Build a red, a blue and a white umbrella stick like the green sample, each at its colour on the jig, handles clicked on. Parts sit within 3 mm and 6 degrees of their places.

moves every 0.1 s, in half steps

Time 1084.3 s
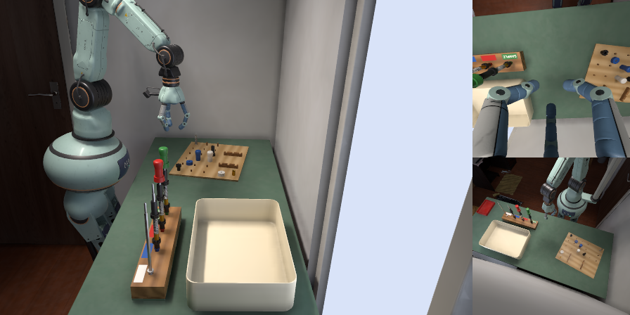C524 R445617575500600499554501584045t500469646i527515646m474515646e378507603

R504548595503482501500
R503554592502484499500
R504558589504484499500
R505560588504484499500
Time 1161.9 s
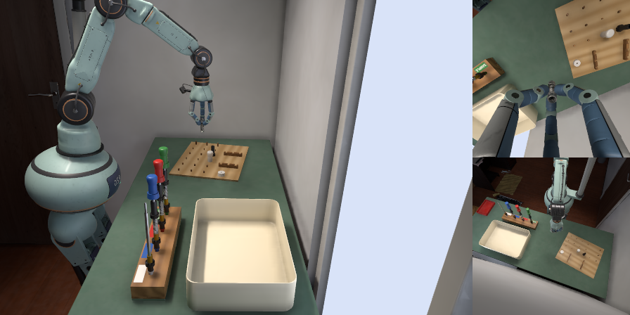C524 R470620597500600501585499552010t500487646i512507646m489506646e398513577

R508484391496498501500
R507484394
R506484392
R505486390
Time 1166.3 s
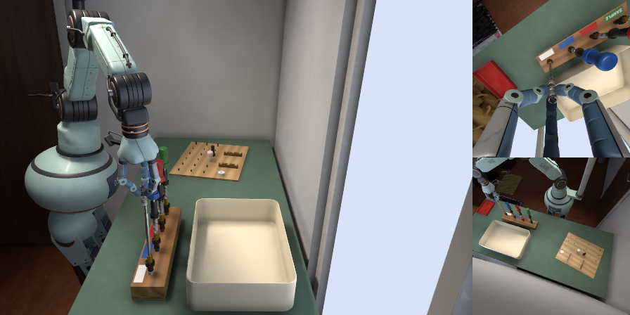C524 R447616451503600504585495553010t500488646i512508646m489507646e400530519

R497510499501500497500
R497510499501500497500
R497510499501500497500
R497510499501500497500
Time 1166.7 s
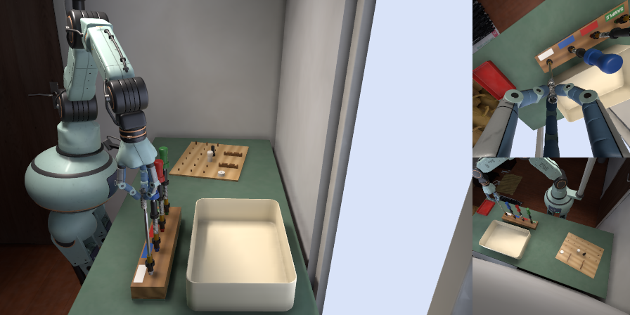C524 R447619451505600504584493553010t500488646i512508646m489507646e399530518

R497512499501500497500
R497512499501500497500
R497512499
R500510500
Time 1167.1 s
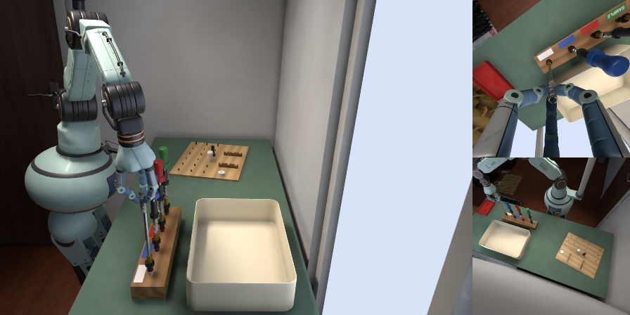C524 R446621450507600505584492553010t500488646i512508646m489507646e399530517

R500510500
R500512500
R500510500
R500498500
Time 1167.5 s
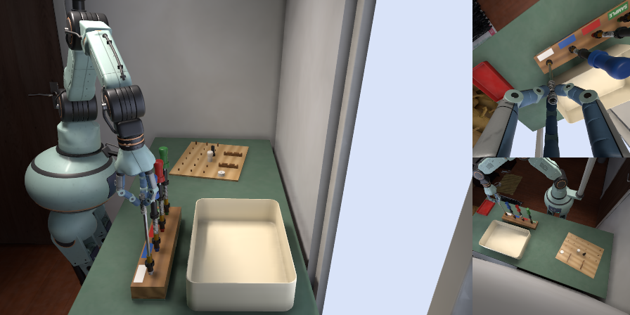C524 R446623450507600505584491553010t500488645i512508646m489507646e399531517

hold
hold
hold
hold
Rt500503499i493497496m507496496
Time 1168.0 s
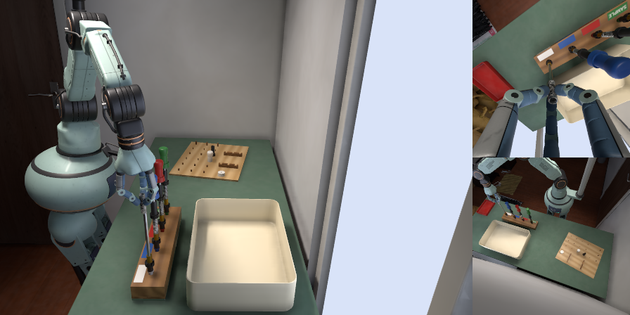C524 R446622450507600505584492553010t500488645i512508646m489507646e399531517

R500502500
R498506501
R498508501503500501500
hold
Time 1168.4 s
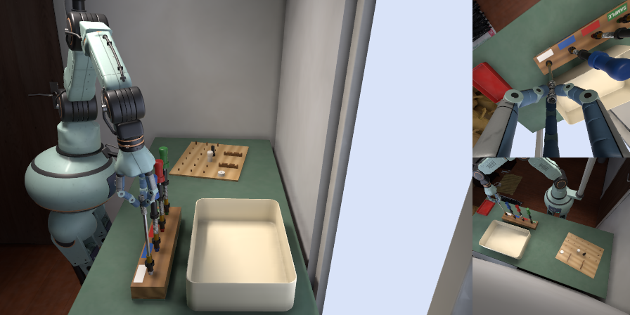C524 R446624451506600506584491553010t500488646i512508646m489506646e399531516

hold
hold
R501502502
R503514503499500496500
R506528504500500494500
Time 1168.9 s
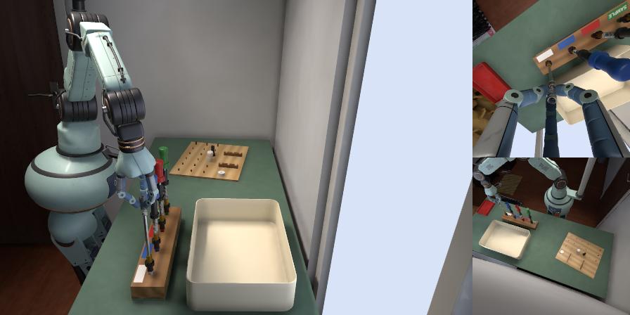C524 R446625451507600506584491553010t500488646i512508646m489506646e400531516

R503538503507500486500
R500544500513500480500
R494550496517500474500i493496497m507498497
R492554497518500469500
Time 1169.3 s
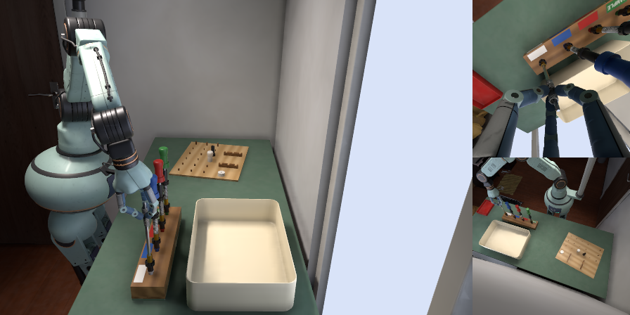C524 R447634451521597514582475551010t500488646i512508646m489506646e398535511

R494556496518500469500
R494554496515500472500
R497556497510500481500
R497560499506500489500
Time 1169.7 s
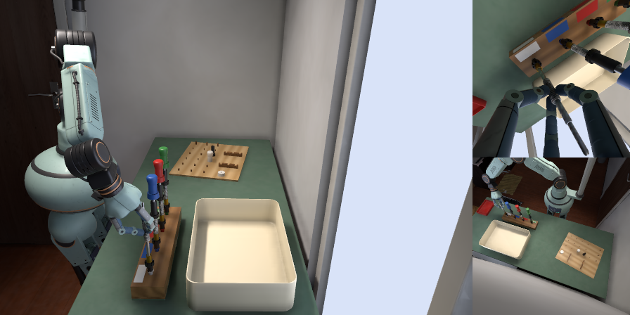C524 R446646451539589524575454548011t500488646i513509647m490506646e395542502

R500554500
R500542500
R501522502
Ri493494496m508498497
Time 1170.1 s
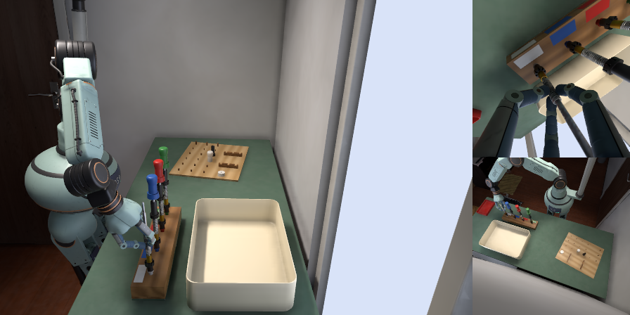C524 R447655451541588526574452547011t500488645i513509647m490507646e396547499

hold
hold
hold
Rt500501500i496497498m504499498
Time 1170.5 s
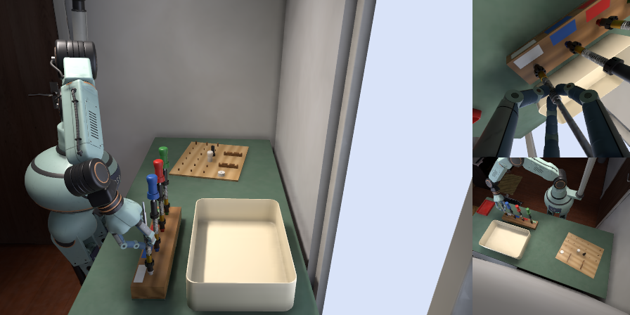C524 R447655451541588526574452547011t500488646i514508647m490507646e396547499

Rt500501500i499500500m499500500
Rt500498500i502501500m498501500
Rt500496500i503502500m496502500
Rt500491500i507503499m492505499
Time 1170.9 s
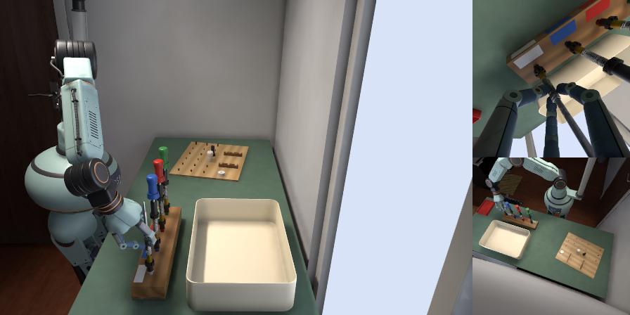C524 R447655451541588526574452547015t500486646i515510647m488508647e396547499

Rt500491501m492504500
Ri503501500m494503500
hold
R495492498m499500500
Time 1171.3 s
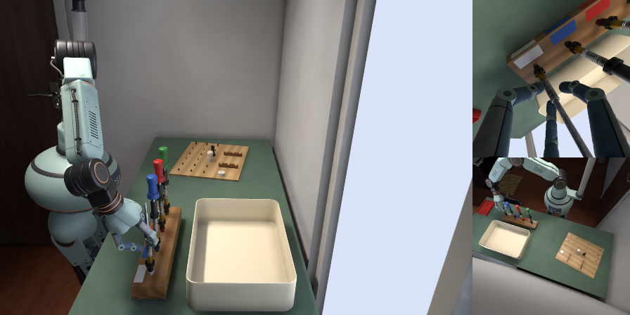C524 R447655451541588526574452547030t500478647i520512647m481512646e396547499

R489478494
R480460487
R473440481
R467424487499500503500
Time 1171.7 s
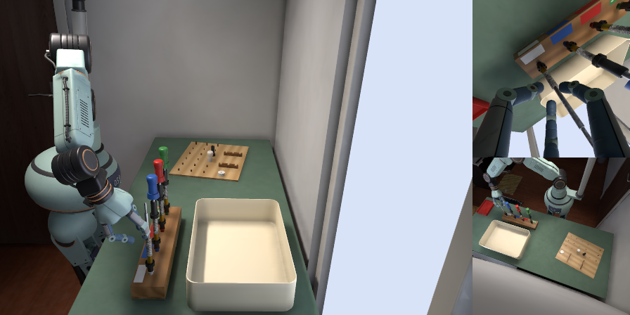C524 R441644448541588525574452547030t500478647i520511647m480512646e393543500

R462412498498500505500
R464406517494500511500
R468408539490500519500
R476414557487500522500
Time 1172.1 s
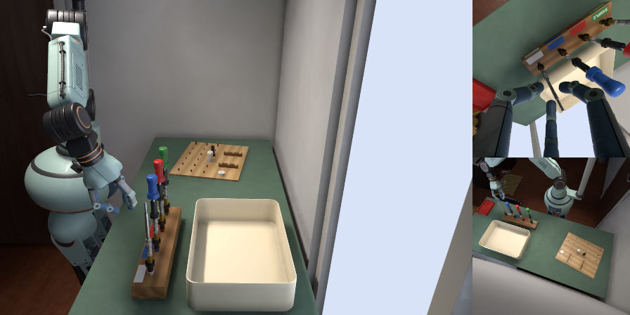C524 R434625453532593519579463549030t500478647i520511647m480512646e388530511

R479418567487500522500
R488428576489500520500
R499444589492498518500
R511460597495498515500
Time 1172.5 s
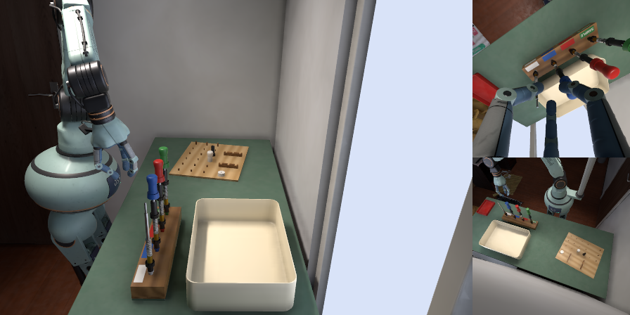C524 R431611470519598511583478552030t500478647i520511647m480512646e385516533

R520476602496500510500
R525488604497500508500
R527494605499500507500
R529496603498500505500
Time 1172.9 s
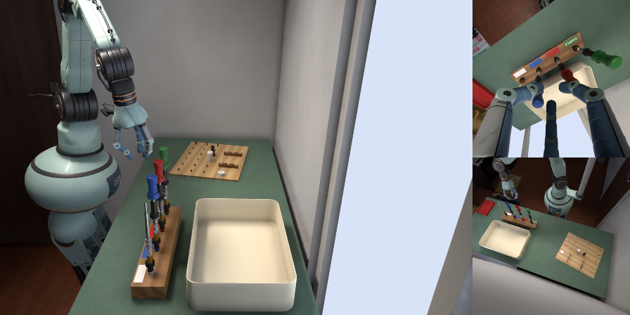C524 R436608493513599508584485552030t500478647i520511647m480512646e382510550

R531496604498500505500
R529494605498498505500
R529494603500498504500
R529496603500500504500
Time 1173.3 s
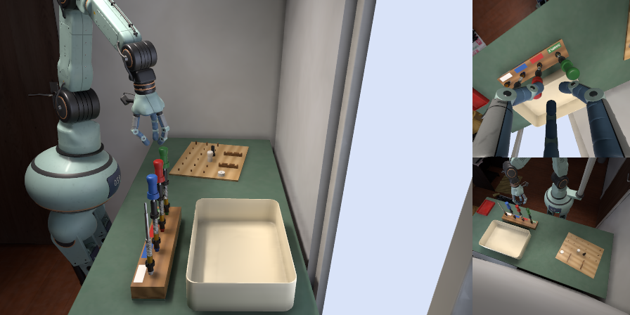C524 R442607516509599505584490553030t500478647i520511647m480512646e377507562

R529498603500500504500
R529498605500500504500
R529502603500500504500
R529506605500500504500
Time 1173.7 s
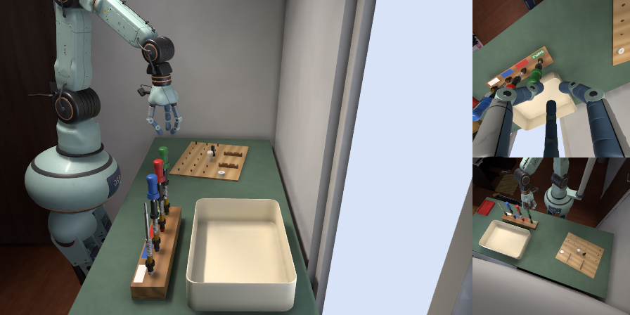C524 R448607539505600503585494553030t500478647i520511647m480512646e373506567

R529510603499500503500
R527512604499500503500
R527516604
R527520604501500502500
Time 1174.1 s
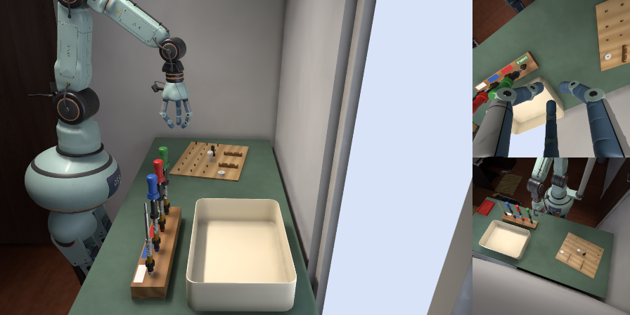C524 R453609559503600501585497553030t500478647i520511647m480512646e375506568

R526524602501500504500
R526528602
R526534602501500502500
R523536601
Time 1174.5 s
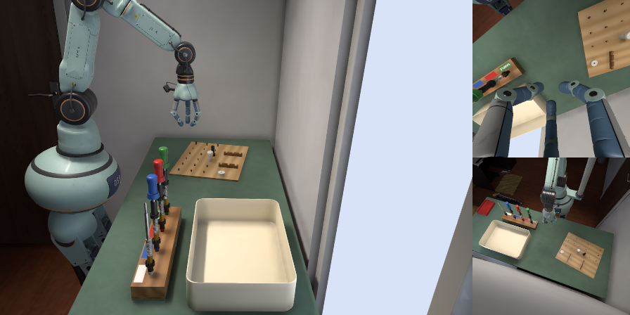C524 R458615581500600500585500553030t500478647i520511647m480512646e383508571

R523540601
R522544597
R521548595
R518550594
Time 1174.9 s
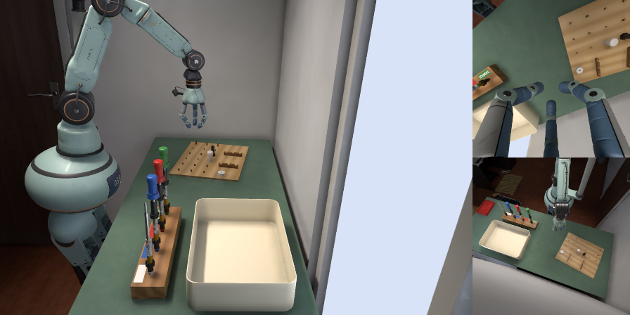C524 R462626605500600499585500552030t500478647i520511647m480512646e395512578

R520550593
R520552593
R518554594
R518554594
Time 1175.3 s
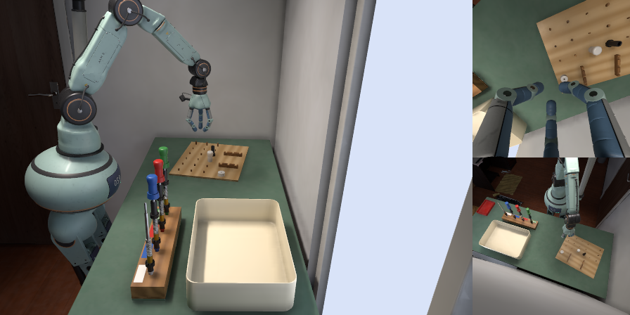C524 R466636623500600499585500552030t500478647i520511647m480512646e406519589

R520554593
R520554591
R518556594
R518556594
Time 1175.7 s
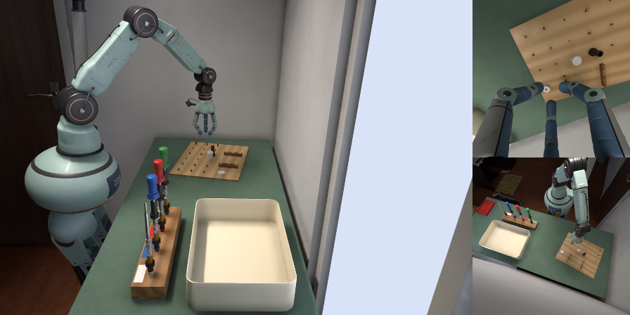C524 R469647643500600499585500552030t500478647i520511647m480512646e415530603

R518556592
R517556590
R518558592
R518556588
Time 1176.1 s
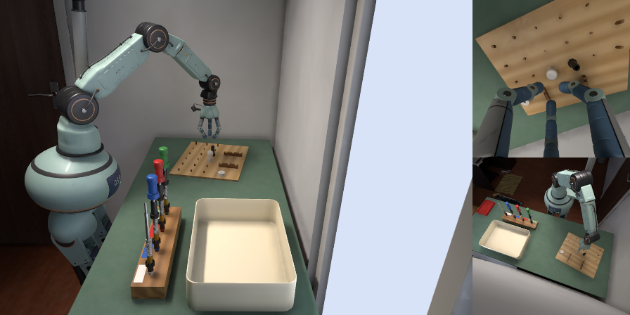C524 R473659663500600499585500552030t500478647i520511647m480512646e422544616

R517552579
R513542564
R508532546
R505520528
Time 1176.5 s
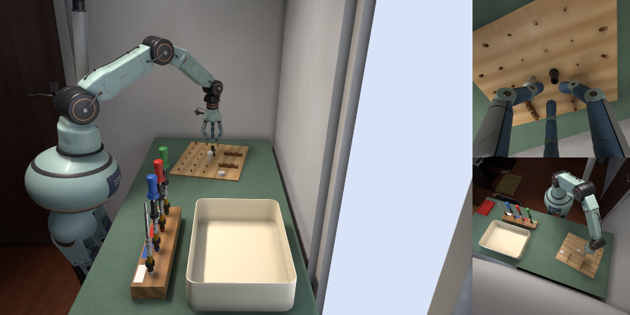C524 R475668678500600499585500552030t500478647i520511647m480512646e424558625

hold
R501502502
hold
hold
R501514502
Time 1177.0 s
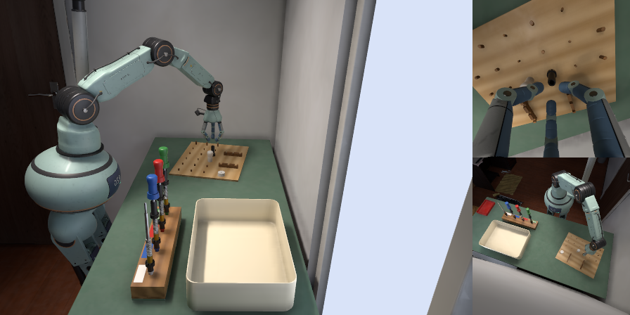C524 R475669679500600500585500553030t500478647i520511647m480512646e425559626

R499528503501500502500
R499538503
R500542500
R500538500
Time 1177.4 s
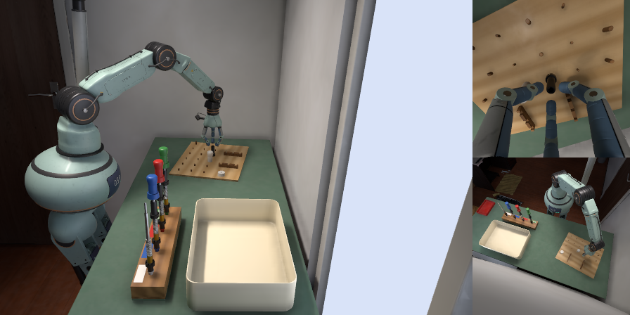C524 R475676680499600500585500553030t500478647i520511647m480512646e426564628

R500530500
R500518500
hold
hold
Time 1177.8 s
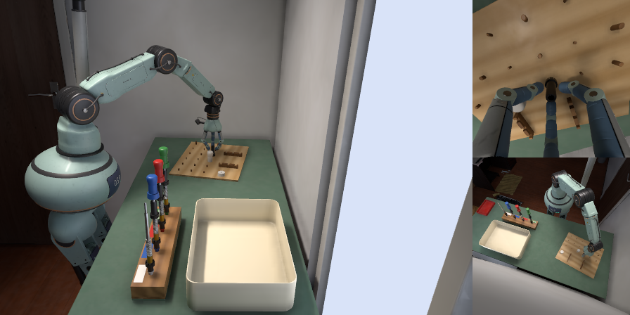C524 R475681680499600500585500553030t500478647i520511647m480512646e427567629

hold
Rt500505500i495497500m504498500
hold
Rt500505500i495497500m504498500
Rt500505500i495497500m504497500
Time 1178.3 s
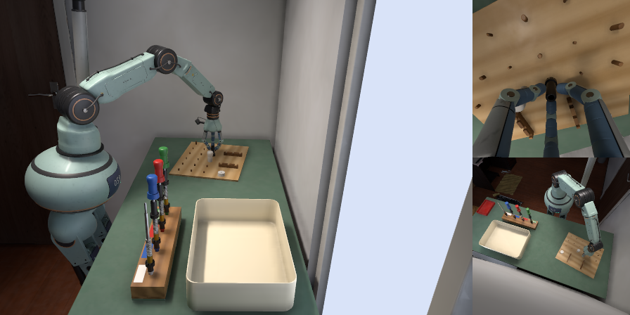C524 R475681680499600500585500553021t500482647i516509647m484510646e427567629

Rt500505500i495497500m504497500
Rt500505500i495497500m504497500
Rt500501500m501500500
Rt500503498i495497497m505497497
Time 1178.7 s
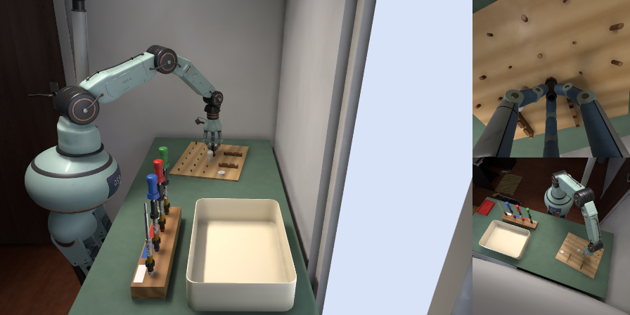C524 R475681680499600500585500553014t500486647i512507648m486508647e427567628

Rt500507496i491495494m509495495
hold
Rt500506497
Ri493496496
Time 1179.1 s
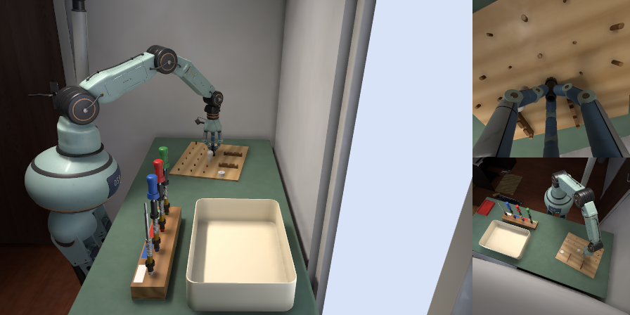C524 R475681680499600500585500553012t500486646i511506646m486508647e427567628

hold
hold
R500482500
R500462500
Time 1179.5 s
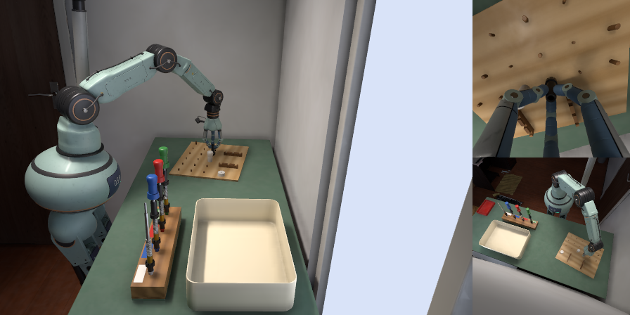C524 R476678680500600501585500553012t500486646i512506646m486508646e427566628

R499440496
R500422489
R500412468
R501414444t500506497i492497496m508495495
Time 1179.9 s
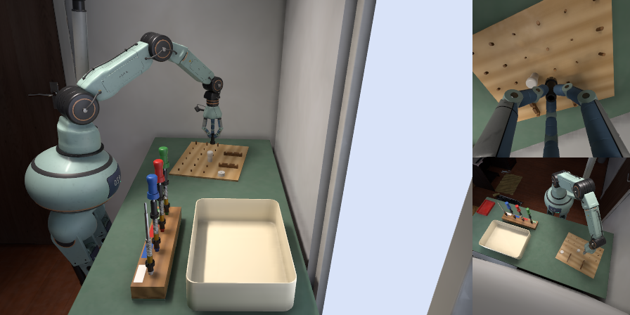C524 R475661675500600501585500553012t500486646i512506646m486508646e424554623

R502424426i491497496m509494495
R502434415498500501500t500507497i490496495m510494495
R502440409t500508496i489495494m511493494
R500446405
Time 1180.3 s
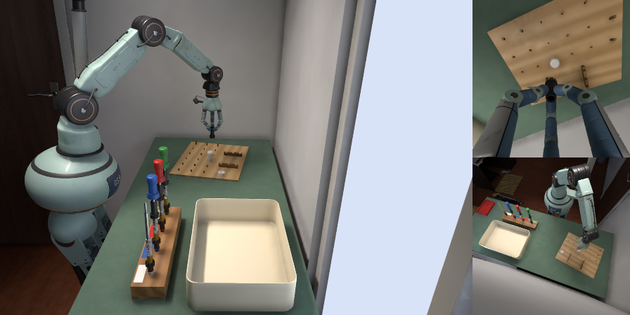C524 R476646656500600501585500552012t500487646i511507646m486508646e420538611

R499452401
R498458399
R499466397
R499472395497500499500
